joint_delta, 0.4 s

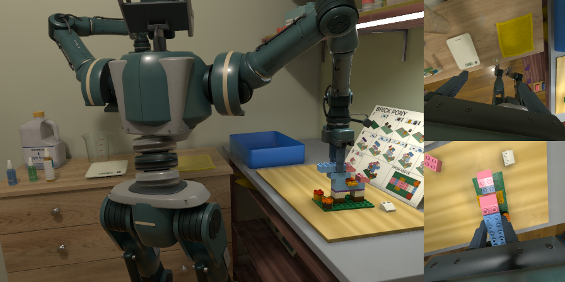R joints 30 129 -73 128 -79 44 64, 170 -500 140, -1 0 -100, -90 -43 1, 30. L joints -20 134 40 108 132 -88 41, 380 261 402, 0 0 -100, 0 -100 0, 110. Torso joints 447. Base. Camera -897 -471 465, 92 32 -23, 32 -95 -4

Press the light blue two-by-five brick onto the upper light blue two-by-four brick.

R487475487489477480515470 L497505502497502500501500 B500500500
